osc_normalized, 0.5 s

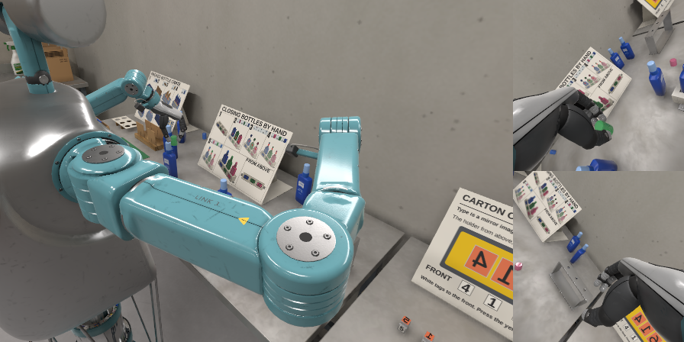R 462 -373 307, 1 0 -100, 96 27 1, 48, tips 15 16 125, 22 78 126, 4 78 125. L 431 253 250, 0 0 -100, -94 34 0, 17, tips 15 -29 125, 22 -61 126, 4 -62 126. Base. Camera -94 -653 708, 63 59 -50, 70 -71 5

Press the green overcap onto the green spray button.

[0.000, 0.000, 0.000, 0.000, 0.000, 0.000, 0.01, 0.000, 0.000, 0.000, 0.000, 0.000, 0.000, 0.000, 0.000, 0.000, -0.116, -0.741, -0.001, 0.000, 0.000, 0.000, 0.96, 0.000, 0.000, 0.000, 0.000, 0.000, 0.000, 0.000, 0.000, 0.000, 0.000, 0.000, 0.000]
